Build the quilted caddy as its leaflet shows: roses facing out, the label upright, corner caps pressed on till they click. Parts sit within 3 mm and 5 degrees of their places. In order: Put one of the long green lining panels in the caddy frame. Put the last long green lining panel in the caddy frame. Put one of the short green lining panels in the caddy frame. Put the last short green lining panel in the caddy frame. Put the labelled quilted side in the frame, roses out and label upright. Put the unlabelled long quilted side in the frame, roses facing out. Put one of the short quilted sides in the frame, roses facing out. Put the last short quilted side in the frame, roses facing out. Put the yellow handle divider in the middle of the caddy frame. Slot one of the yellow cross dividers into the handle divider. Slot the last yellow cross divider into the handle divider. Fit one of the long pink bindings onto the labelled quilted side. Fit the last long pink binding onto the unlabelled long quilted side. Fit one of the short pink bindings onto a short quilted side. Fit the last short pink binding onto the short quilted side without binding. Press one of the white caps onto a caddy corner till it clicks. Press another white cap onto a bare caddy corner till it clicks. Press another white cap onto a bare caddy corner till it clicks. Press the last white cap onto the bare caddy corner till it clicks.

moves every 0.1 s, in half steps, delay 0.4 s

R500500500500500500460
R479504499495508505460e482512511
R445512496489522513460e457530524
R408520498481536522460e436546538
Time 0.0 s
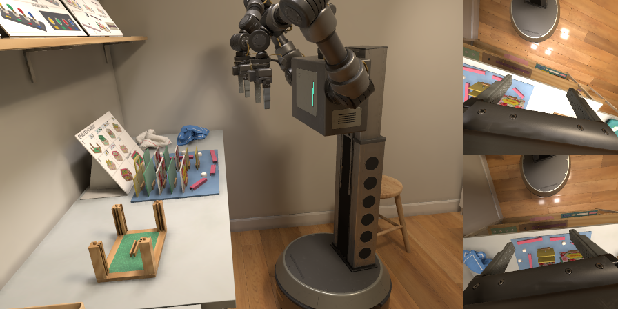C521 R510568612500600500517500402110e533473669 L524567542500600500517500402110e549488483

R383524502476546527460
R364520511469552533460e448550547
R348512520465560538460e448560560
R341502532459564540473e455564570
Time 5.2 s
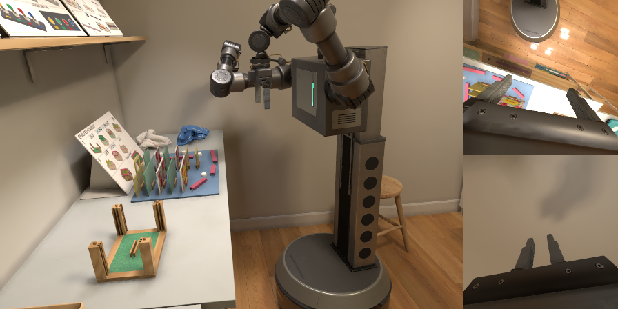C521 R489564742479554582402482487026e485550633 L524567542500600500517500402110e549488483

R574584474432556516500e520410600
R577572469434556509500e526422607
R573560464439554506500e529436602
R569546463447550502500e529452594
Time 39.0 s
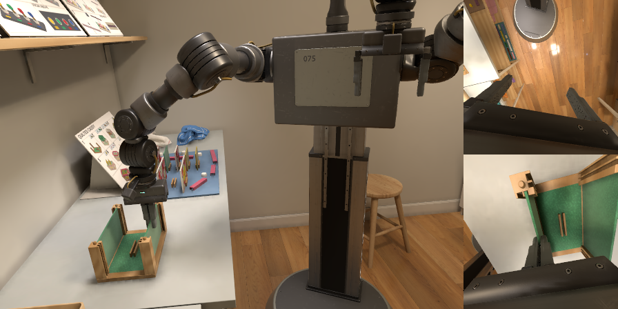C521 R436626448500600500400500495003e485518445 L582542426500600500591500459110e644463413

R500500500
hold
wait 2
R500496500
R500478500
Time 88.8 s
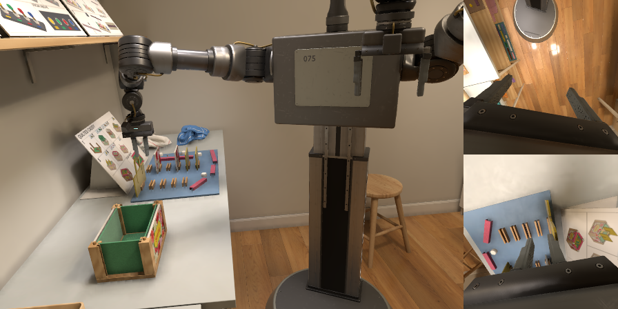C521 R405610556500600500400500495028e429515503 L582542426500600500591500459110e644463413

R503500621e497502615
R502504617e503514611
R501516597e505526596
R499530575
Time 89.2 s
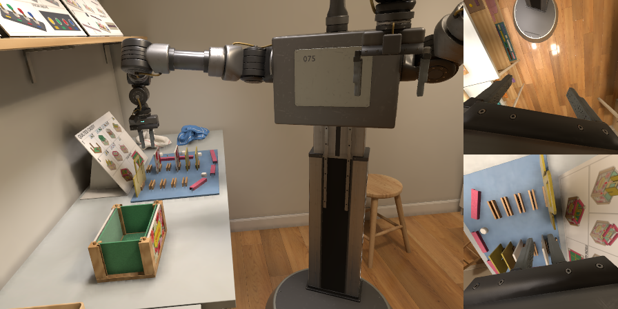C521 R406610583500600500400500495028e424516530 L581542426500600500591500459110e644463413

R501536541
R500534516
R500520500
hold
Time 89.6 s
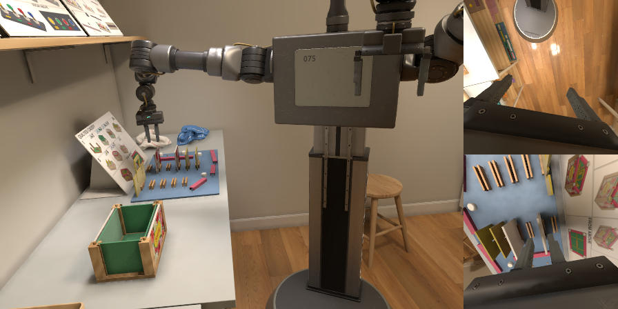C521 R406613603500600500400500495028e425520550 L582542426500600500591500459110e644463413

hold
hold
hold
R498518501
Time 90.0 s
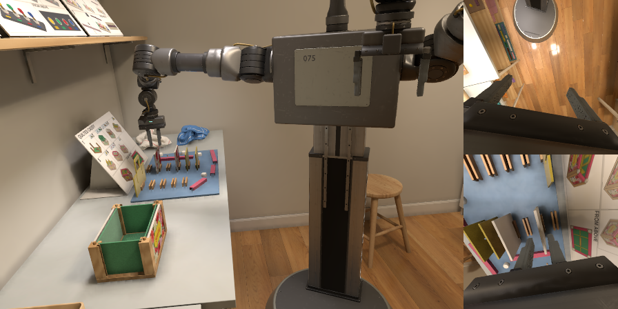C521 R406617605500600500400500495028e425522553 L581542426500600500591500459110e644463413

R498534501
R498540501
R500532500
R502518499
R502506499
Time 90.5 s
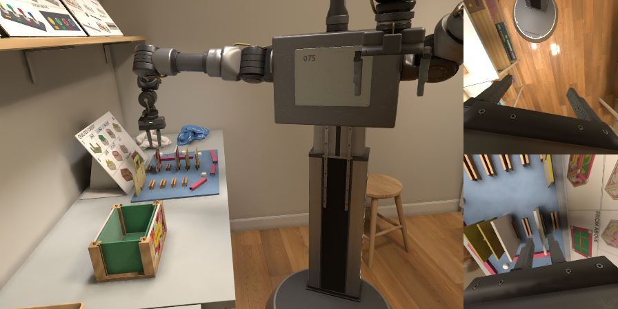C521 R406619605500600500400500495028e425522553 L582542426500600500591500459110e644463413

R500500500
hold
hold
R500500500500500500472
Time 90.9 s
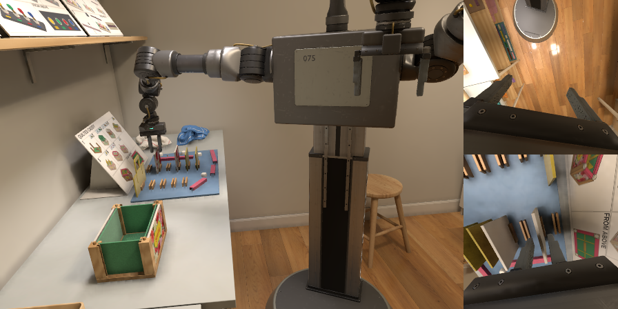C521 R406625605500600500400500495028e426524555 L581542426500600500591500459110e644463413

hold
hold
hold
hold
hold
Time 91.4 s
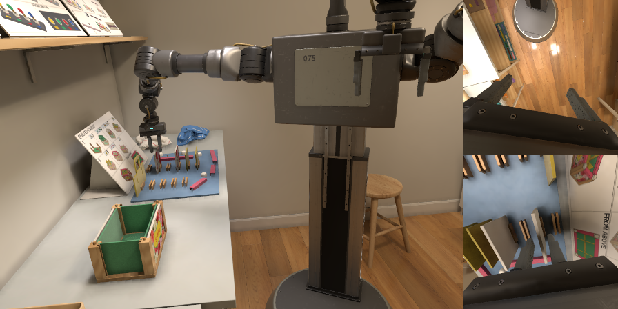C521 R406625605500600500400500495017e426524555 L581542426500600500591500459110e644463413

R500488500
R500468500
R502450491500498500500
R504442476
R507446448500490500500
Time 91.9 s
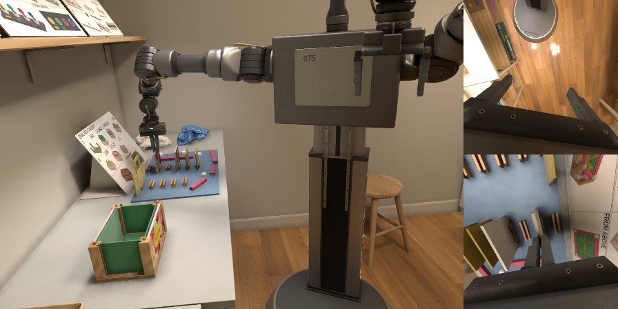C521 R406625605500600500400500495005e426524555 L581542426500600500591500459110e644463413

R511456416500482500500
R511468394499470498500
R511476387499464498500
R512480389499460498500
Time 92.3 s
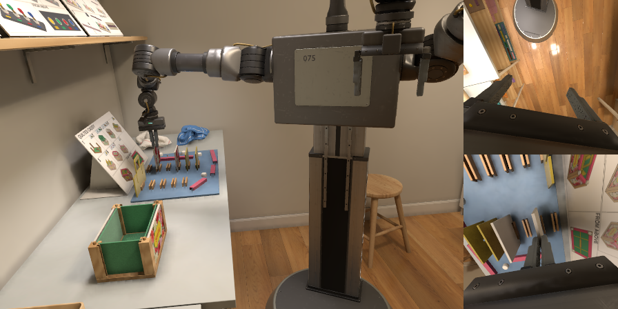C521 R406615602499600500400500494005e425520547 L581542426500600500591500459110e644463413

R515482393499458498500
R513482393499456498500
R513482393500456500500e527468406
R512482391500458500500e534454410
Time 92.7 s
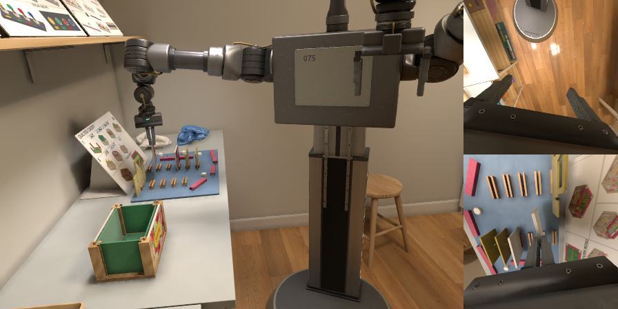C521 R408609582500600500404500474005e424516526 L581542426500600500591500459110e644463413

R512480391500458500500e538460411
R513480393499458498500e541478406
R513480393499458498500e546486407
R513482393499458498500e550486410
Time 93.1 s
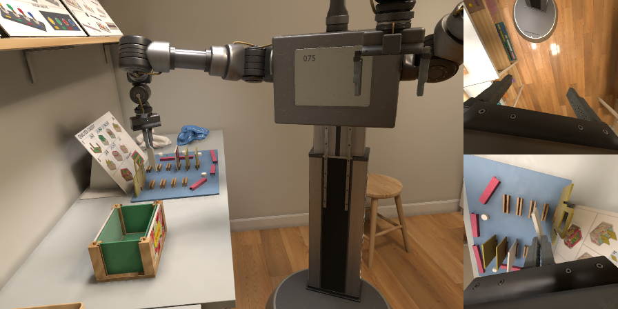C521 R410606561499600500415500447005e429510506 L581542426500600500591500459110e644463413

R511482394500458500500
R513482393500458500500
R513482393500458500500
R513480393500458500500
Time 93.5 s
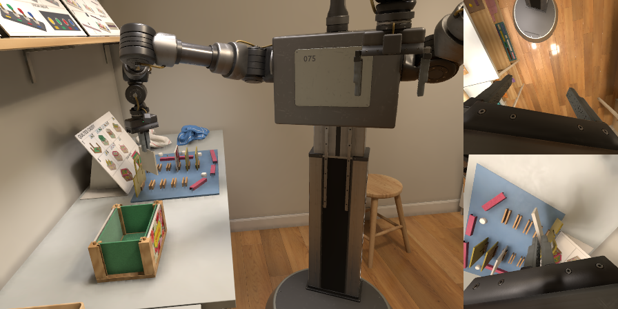C521 R412602543500600500431500428005e435507493 L582542426500600500591500459110e644463413

R512480391500458500500
R513482393498458499500
R513482393498458499500e561486451
R511482394500460500500e564484454
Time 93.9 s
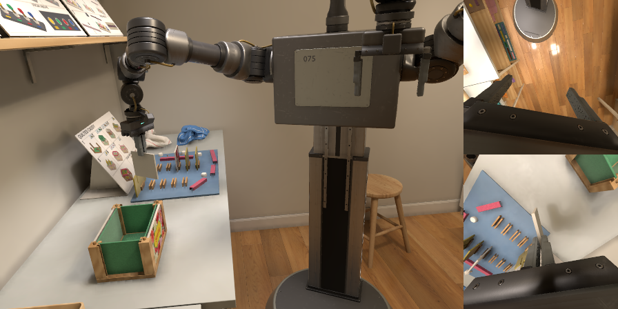C521 R415599519500600501457500410005e450505472 L582542426500600500591500459110e644463413

R511480387500462500500
R512486391500470500500
R511496400498478501500
R509510425
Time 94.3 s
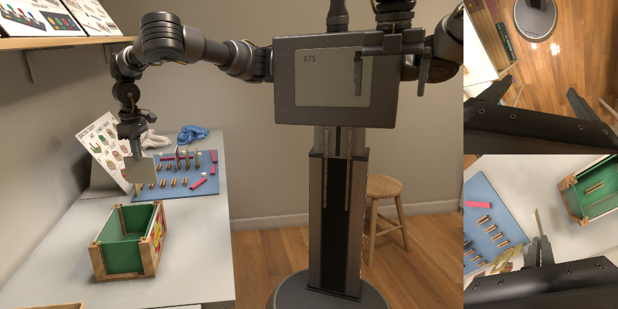C521 R417595498500600500485500401005e463502461 L581542426500600500591500459110e644463413

R505520457
R502522483500500500500
hold
hold
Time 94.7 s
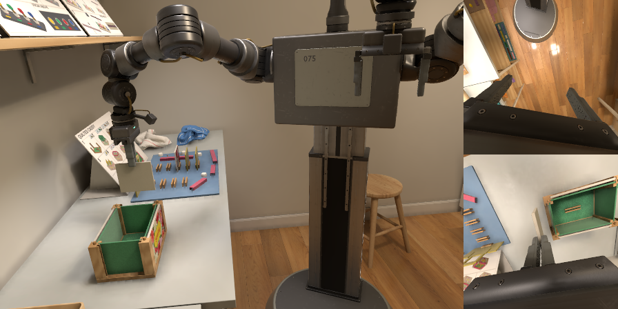C521 R419593480500600500503500400005e471502456 L582542426500600500591500459110e644463413

hold
hold
hold
R499510498
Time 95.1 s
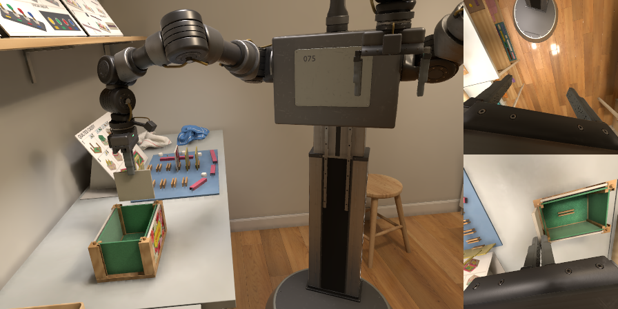C521 R420596474500600500504500400005e473505454 L581542426500600500591500459110e644463413

R499518498
R499520498
R500516500
hold
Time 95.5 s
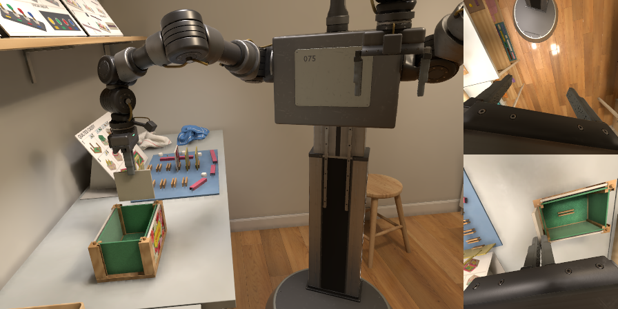C521 R420596474500600500504500400005e473505454 L582542426500600500591500459110e644463413

hold
hold
R500516500
R500536500
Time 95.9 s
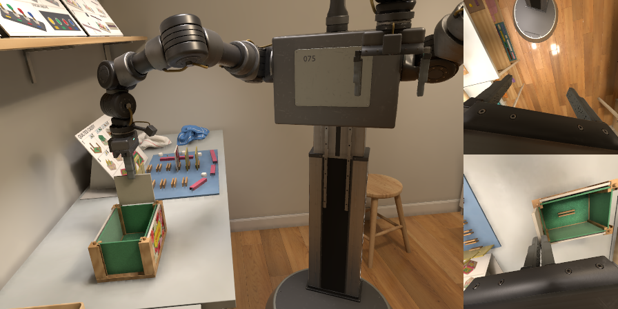C521 R420600474500600500504500400005e473507453 L581542426500600500591500459110e644463413

R500560500
R501572502e487546497
R501574502
R501566502
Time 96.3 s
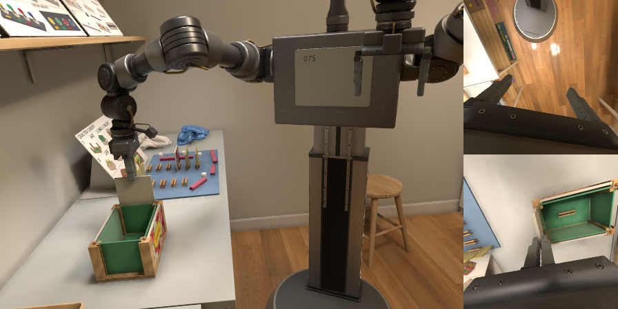C521 R420603474500600500504500400005e472510453 L582542426500600500591500459110e644463413

R500548500
R500532500
R500514500
R502506501
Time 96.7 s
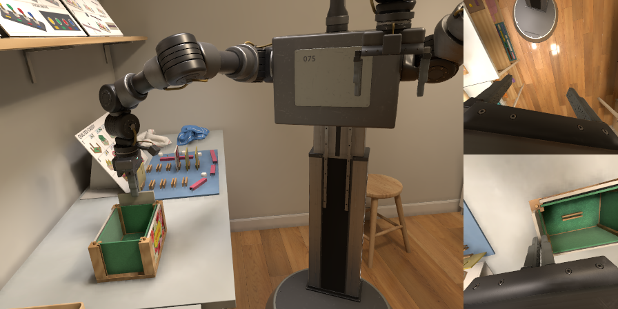C521 R420617474500600500504500400005e470519452 L581542426500600500591500459110e644463413

hold
hold
hold
R500500500500500500523
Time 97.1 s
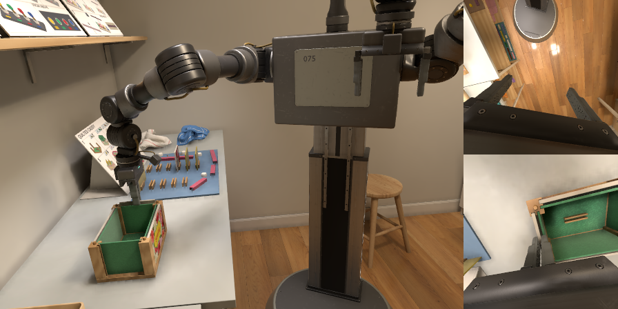C521 R420621474500600500504500400005e469523452 L582542426500600500591500459110e644463413

hold
hold
hold
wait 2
R501490502
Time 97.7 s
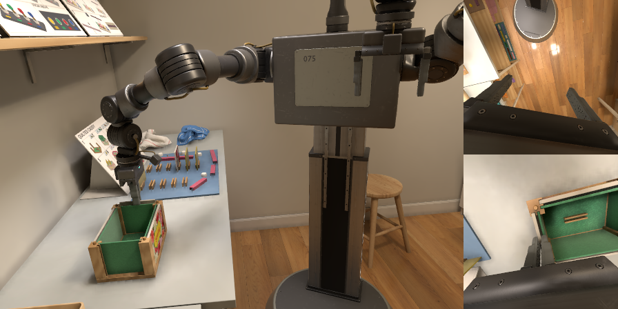C521 R420621474500600500504500400015e469523452 L582542426500600500591500459110e644463413

R501474502
R503460518500502500500
R504458545500506500500
R503468574500514500500
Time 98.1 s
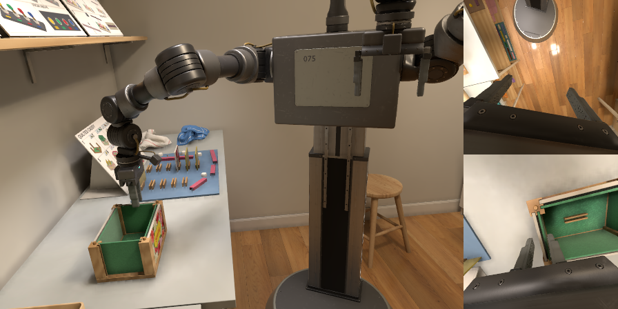C521 R420621474500600500504500400028e469522452 L581542426500600500591500459110e644463413

R505482598499524498500e458484530
R507494610499532498500e450486536
R505498611500538500500
R506500608502542499500
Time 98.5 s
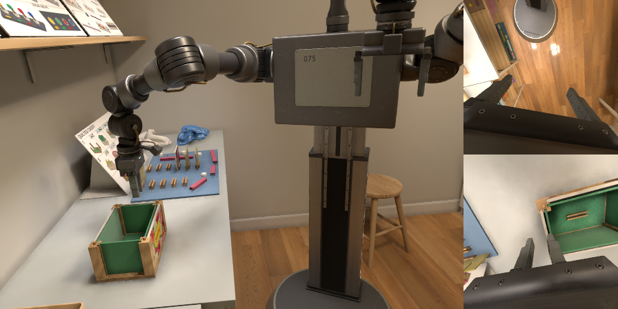C521 R420613482499600500500500400028e468517454 L582542426500600500591500459110e644463413

R507498606502542499500
R507500606502540499500
R507500606500540500500
R507500606500542500500
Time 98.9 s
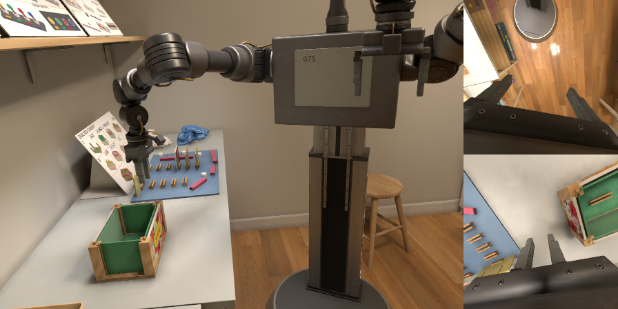C521 R422612503500600500476499403028e457516462 L581542426500600500591500459110e644463413

R506498608500542500500
R507498606500542500500e441498582
R507498606500542500500e444498585
R507498606500540500500e448498593
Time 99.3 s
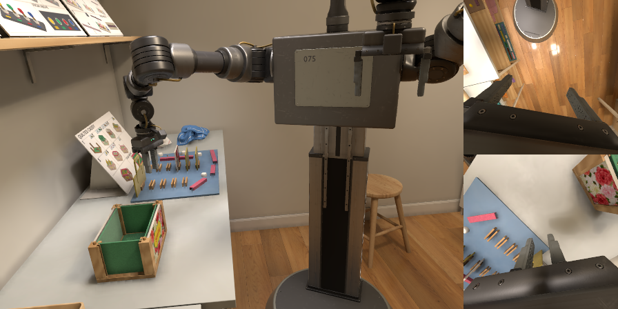C521 R423612523500600500450500413028e445517474 L582542426500600500591500459110e644463413

R506500606500540500500
R506498606502542499500
R507498606502542499500
R507498606500540500500
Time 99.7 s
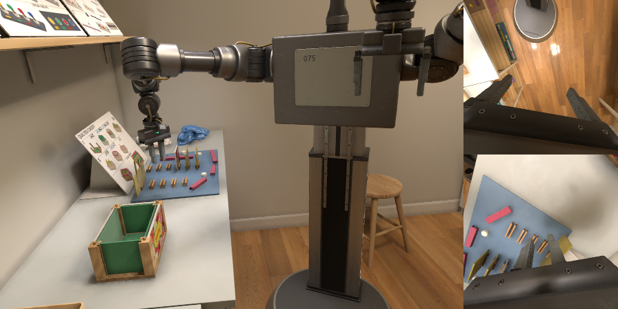C521 R424612544500600500428500431028e434516490 L582542426500600500591500459110e644463413

R507500606500540500500
R506498606500542500500e482484610
R507498606500542500500e488482611
R507500606500540500500e493494607
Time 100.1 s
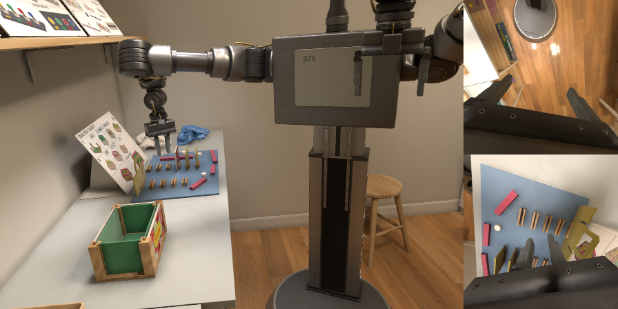C521 R426612562500600500413500450028e428517504 L581542426500600500591500459110e644463413

R507500612502536501500
R506504608502528501500
R507512595501518502500
R506522571500510500500
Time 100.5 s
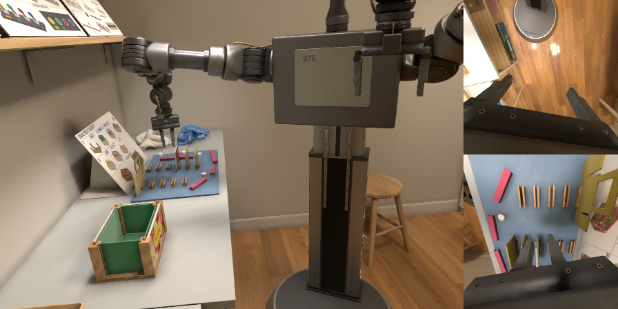C521 R427612585500600499402500480028e424516531 L582542426500600500591500459110e644463413

R503528541
R500522516
hold
R499502498
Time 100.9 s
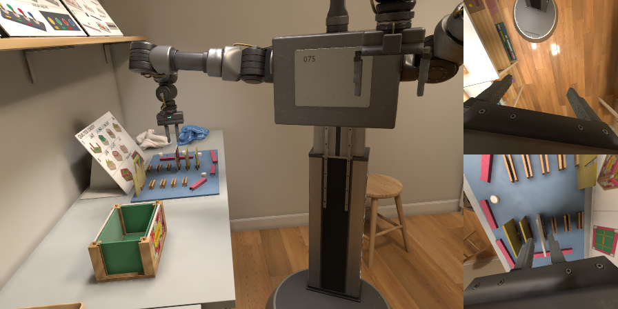C521 R428614604500600500400500494028e425520549 L581542426500600500591500459110e644463413

hold
hold
R500518500
R498534501
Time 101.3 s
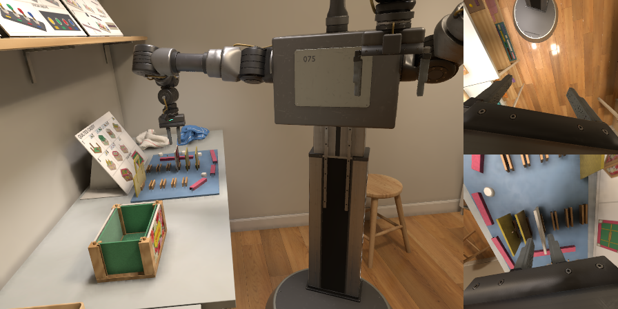C521 R428617606500600500400500495028e425522551 L581542426500600500591500459110e644463413

R498542501
R500532500
R500520500
hold
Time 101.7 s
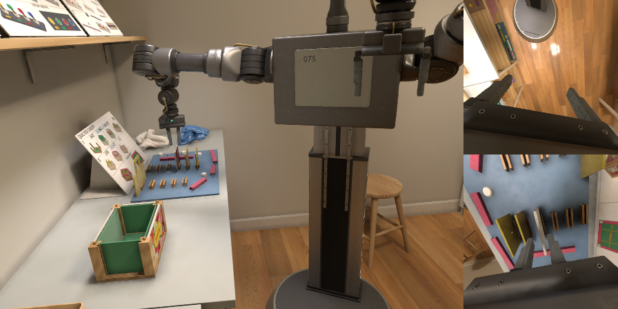C521 R428620606500600500400500494028e425522552 L582542426500600500591500459110e644463413

hold
R502498499
hold
R500500500500500500472
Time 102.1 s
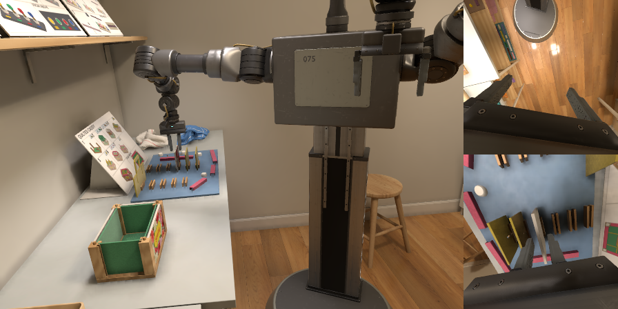C521 R428625606500600500400500494028e425523554 L581542426500600500591500459110e644463413

R500500500
hold
hold
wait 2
R500488500
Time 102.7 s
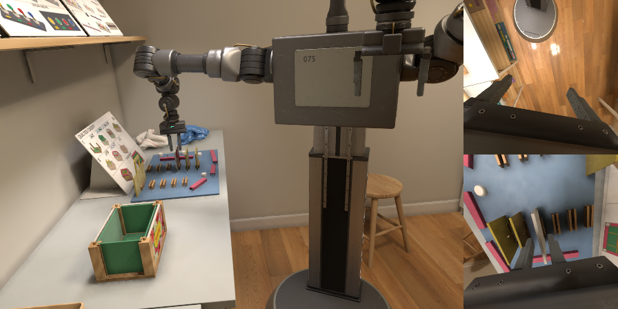C521 R428625606500600500400500494020e425523554 L581542426500600500591500459110e644463413

R500466500
R502444499
R501432496
R501434479e498466468
